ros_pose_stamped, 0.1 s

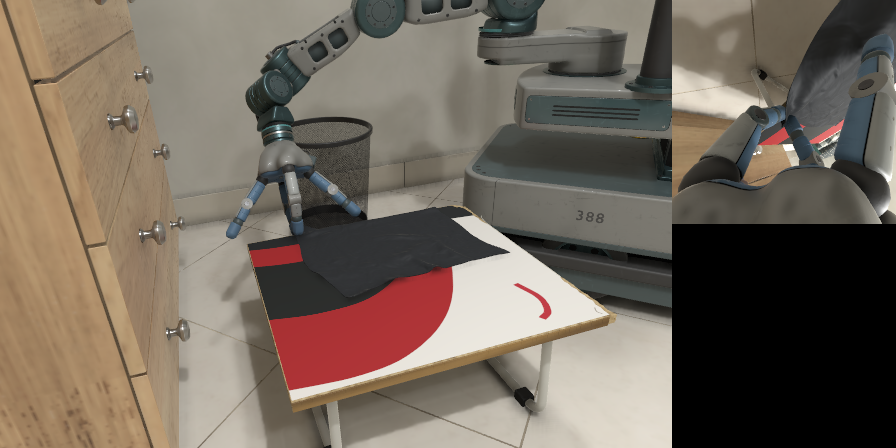R 476 499 221, -40 41 -82, -58 58 57, 0, tips 0 -7 160, 116 0 145, 0 12 160, -116 0 145. Camera 13 1151 609, 45 -78 -44, -88 -47 -6
pose: {position: {x: 0.4763, y: 0.4993, z: 0.2208}, orientation: {x: 0.365, y: -0.882, z: -0.276, w: 0.113}}
gripper: {position: 0.0000}
thumb: {thumb_x: 0.0000, thumb_y: -0.0067, thumb_z: 0.1599}
index: {index_x: 0.1163, index_y: 0.0000, index_z: 0.1447}
middle: {middle_x: 0.0000, middle_y: 0.0119, middle_z: 0.1600}
ring: {ring_x: -0.1164, ring_y: 0.0000, ring_z: 0.1447}

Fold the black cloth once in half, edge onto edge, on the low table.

pose: {position: {x: 0.4760, y: 0.4996, z: 0.2207}, orientation: {x: 0.365, y: -0.882, z: -0.277, w: 0.113}}
thumb: {thumb_x: 0.0000, thumb_y: 0.0035, thumb_z: 0.1550}
index: {index_x: 0.1117, index_y: 0.0000, index_z: 0.1476}
middle: {middle_x: 0.0000, middle_y: -0.0022, middle_z: 0.1532}
ring: {ring_x: -0.1117, ring_y: 0.0000, ring_z: 0.1475}
